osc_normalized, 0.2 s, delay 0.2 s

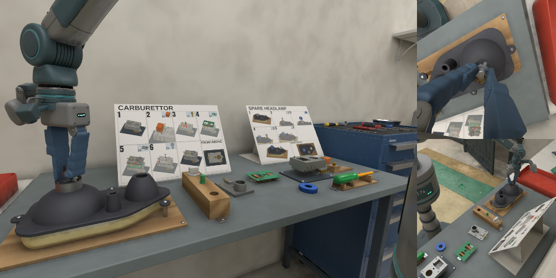R 494 551 128, -1 1 -100, 59 81 0, 20. Base. Camera -5 393 285, 93 -31 -18, -31 -95 2

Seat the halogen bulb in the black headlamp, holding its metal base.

[0.002, -0.001, 0.000, -0.005, -0.011, 0.013, 0.65, 0.000, 0.000, 0.000]
